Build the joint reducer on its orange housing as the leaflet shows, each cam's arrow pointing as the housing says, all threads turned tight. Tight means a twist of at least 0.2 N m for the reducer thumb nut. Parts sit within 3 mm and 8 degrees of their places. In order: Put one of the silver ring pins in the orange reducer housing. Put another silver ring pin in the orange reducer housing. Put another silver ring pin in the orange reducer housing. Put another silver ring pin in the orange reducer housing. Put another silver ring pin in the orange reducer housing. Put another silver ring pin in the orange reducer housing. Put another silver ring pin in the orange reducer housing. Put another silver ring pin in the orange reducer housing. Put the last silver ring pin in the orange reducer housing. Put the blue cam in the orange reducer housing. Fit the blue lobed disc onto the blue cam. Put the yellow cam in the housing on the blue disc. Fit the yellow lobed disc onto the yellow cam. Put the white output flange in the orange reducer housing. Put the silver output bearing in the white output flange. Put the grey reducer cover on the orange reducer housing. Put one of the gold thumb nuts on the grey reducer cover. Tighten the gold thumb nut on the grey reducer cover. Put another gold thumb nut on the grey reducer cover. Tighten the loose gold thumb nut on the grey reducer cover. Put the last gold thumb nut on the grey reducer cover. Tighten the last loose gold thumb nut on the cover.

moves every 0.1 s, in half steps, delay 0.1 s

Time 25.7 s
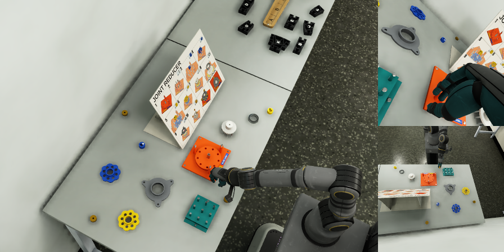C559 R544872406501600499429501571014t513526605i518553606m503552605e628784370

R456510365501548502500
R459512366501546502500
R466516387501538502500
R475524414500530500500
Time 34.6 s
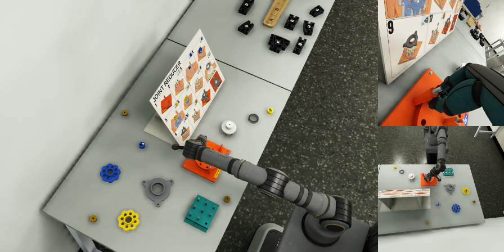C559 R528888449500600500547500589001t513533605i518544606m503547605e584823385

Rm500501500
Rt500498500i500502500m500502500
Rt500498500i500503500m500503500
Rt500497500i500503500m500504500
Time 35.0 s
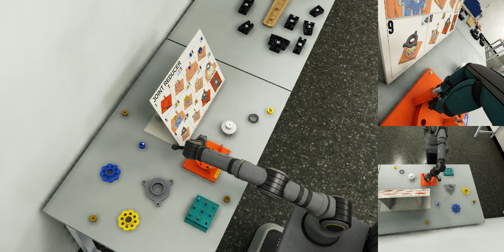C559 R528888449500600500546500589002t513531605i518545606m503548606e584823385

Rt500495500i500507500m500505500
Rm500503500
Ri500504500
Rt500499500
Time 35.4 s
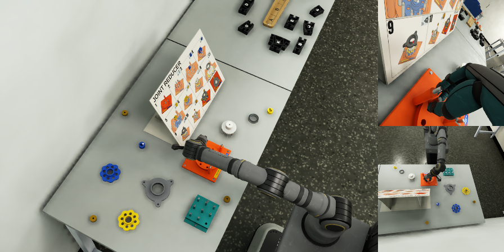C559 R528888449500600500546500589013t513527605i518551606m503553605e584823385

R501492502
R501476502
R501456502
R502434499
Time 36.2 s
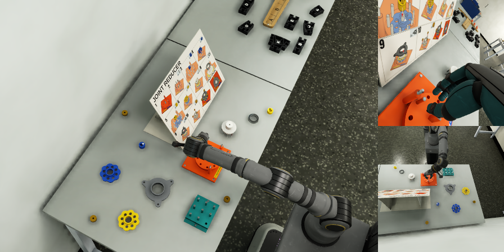C559 R529878446500600500547500588014t513526605i518553606m503553605e586818383

R522488348500512500500
R523496341499512498500
R523498338499512498500
R525500337499512498500
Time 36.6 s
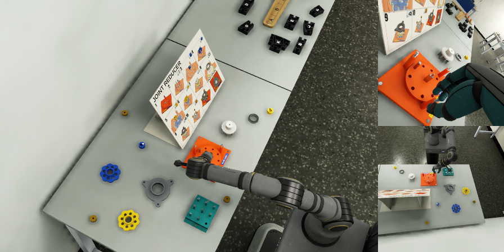C559 R531874424499600500552500585014t513526605i518553606m503553605e591808371

R525500337499512498500
R526500339499512498500
R524512351499512498500
R520534376499510498500
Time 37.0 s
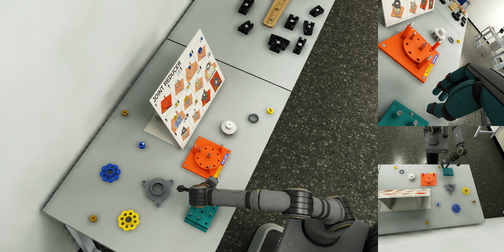C559 R535874395499600500558500582014t513526605i518553606m503553605e596803360

R513556411499508498500
R508572449
R503572479
R504564494
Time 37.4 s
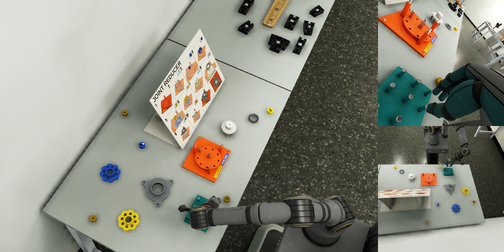C559 R537883381500600501561500579014t513526605i518553606m503553605e596804354

R502544499
R501524502
hold
hold
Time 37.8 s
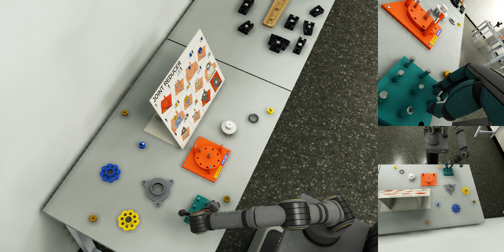C559 R537890381500600500561500579014t513526605i518553606m503553605e593807353

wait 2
Rt500506500i500494500m500495500
hold
Rt500506500i500493500m500494500
Rt500506500i500493500m500494500
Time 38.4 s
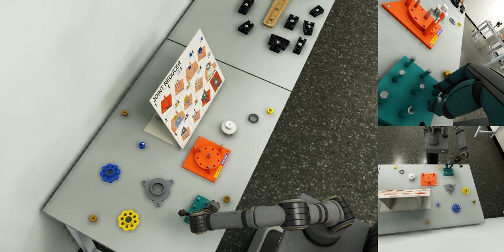C559 R537890381500600500561500579007t513529605i518549606m503550606e593807353

Rt500506500m500494500
Rt500503499i499497499m500499499
Ri499499499
hold
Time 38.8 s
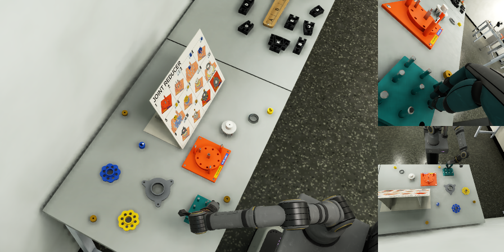C559 R537890381500600500561500579000t513532606i518544606m503545606e593807353

R501492502
R501478502
R501456502
R501434502
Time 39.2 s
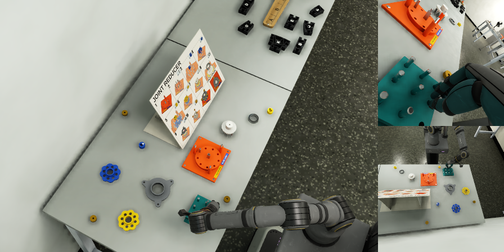C559 R537889381500600500561500579000t513533605i518545606m503547605e593807353

R500414509
R500398522
R499406552
R497432591
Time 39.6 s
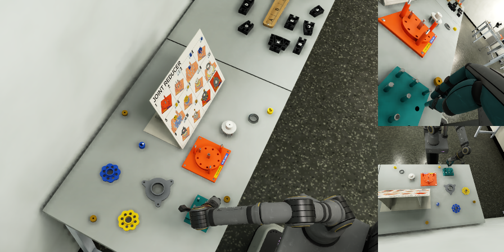C559 R537877381500600500561500579000t513533605i518545606m503547605e597803355

R497462627
R495484650
R495494659
R495498659
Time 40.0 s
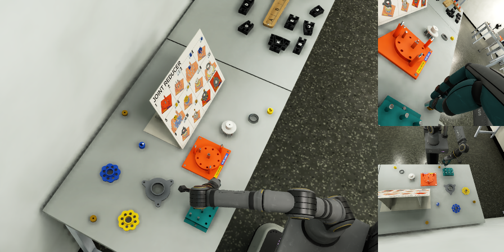C559 R537869398500600500561500579000t513533605i518545606m503547605e597801361

R495506655
R495520646
R497540618
R499562579
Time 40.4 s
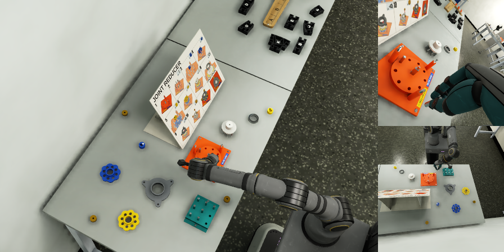C559 R536869422501600500561500579000t513533605i518545606m503547605e592805370

R500570540
R501566515
R500550504
hold
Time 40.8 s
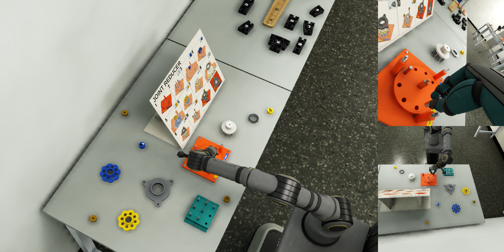C559 R536879432501600500561500579000t513533605i518545606m503547605e589811374

hold
hold
hold
hold
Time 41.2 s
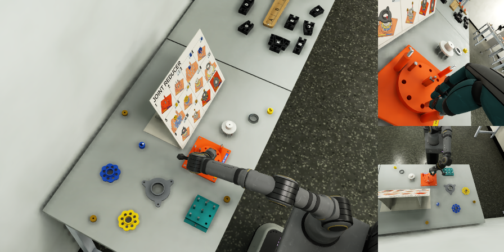C559 R536883432500600500561500579000t513533605i518545606m503547605e588812374

R498504501
R496510502
R496512502
R501512502
R504510503
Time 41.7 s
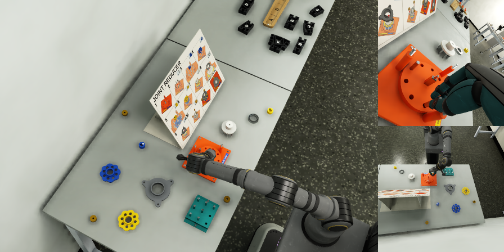C559 R535884432500600500561500579000t513533605i518545606m503547605e587813374

R505510502
R505510502
R505510502
R503512501
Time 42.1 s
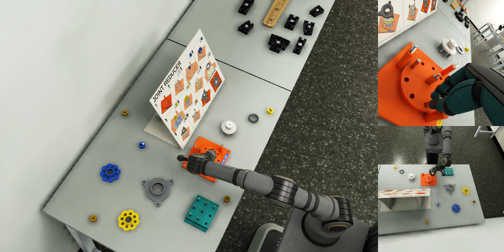C559 R536886432500600500561500579000t513533605i518545606m503547605e587813374

R501512502
R498512501
R498510501
R498508501
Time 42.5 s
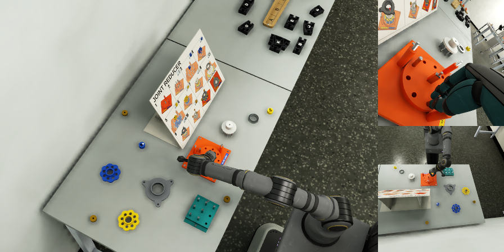C559 R536888432500600500561500579000t513533605i518545606m503547605e587814374

hold
hold
hold
Rt500501500
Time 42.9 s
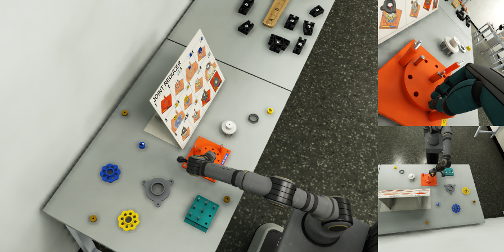C559 R536889432500600500561500579000t513533605i518545606m503547605e586814375

Ri500499500m500499500
Rt500499500i500501500m500501500
Rt500499500i500502500m500502500
Rt500498500i500503500m500503500
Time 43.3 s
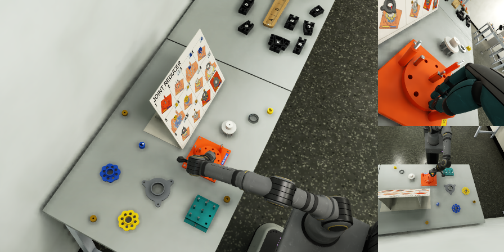C559 R536889432500600500561500579002t512532605i518545606m503547606e586814375

Rt500497500i500503500m500503500
Rt500494500i500507500m500505500
Rm500503500
R500498500i500504500
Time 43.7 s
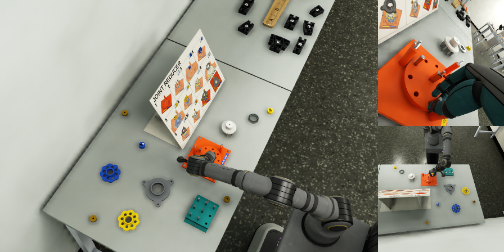C559 R536889432500600500561500579008t512529605i518549606m503551605e586814375

Rt500499500
R500496500
R501484502
R501468502
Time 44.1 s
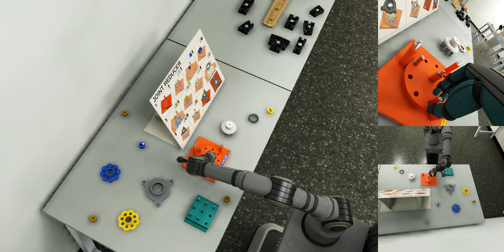C559 R535889432500600500561500579014t512526605i518553606m503553605e586814374

R501444502m501500500
R503428492
R507430456
R513442415
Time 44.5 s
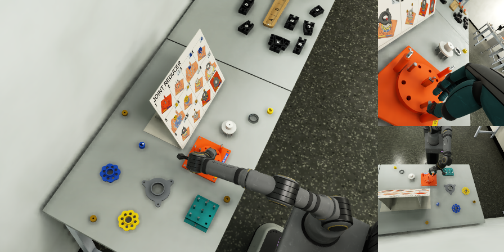C559 R536880431500600500561500579014t512526605i518553606m504553606e588812374

R517464375
R522480352
R523494342
R523502342
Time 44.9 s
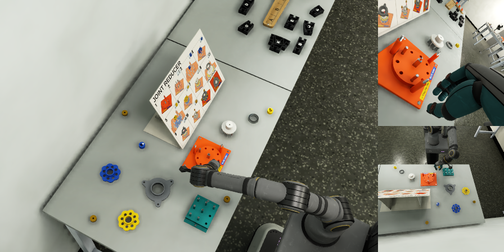C559 R538874413500600500561500579014t512526605i518553606m504553606e594804366

R522522361
R518544390
R511564429
R506574463
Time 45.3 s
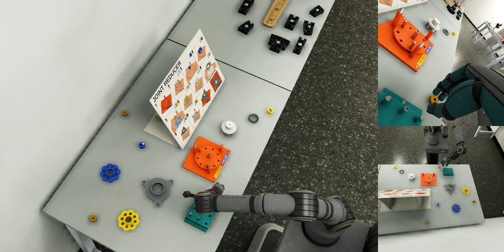C559 R541878391500600501561500579014t512526605i518553606m504553606e599800358

R503568487
R502554499
R501534502
hold
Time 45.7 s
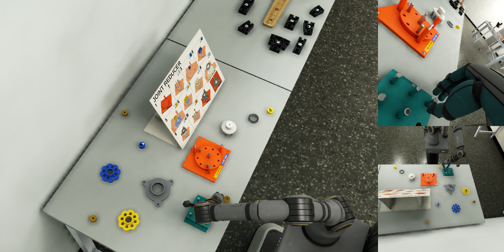C559 R541888388500600500561500579014t512526605i518553606m504553606e596804355

R501506502
hold
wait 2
Rt500507500i500494500m500494500
hold
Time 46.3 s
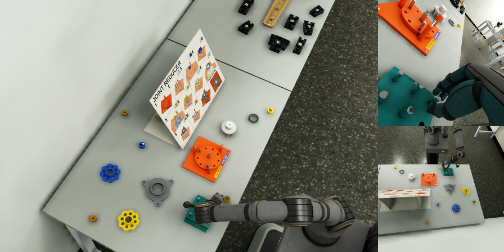C559 R541890388500600500561500579014t512526605i518553606m504553606e595805355

Rt500507500i500494500m500494500
Rt500507499i500493499m500494499
Rt500503499i500496499m500499499
Rt501504498i500498499
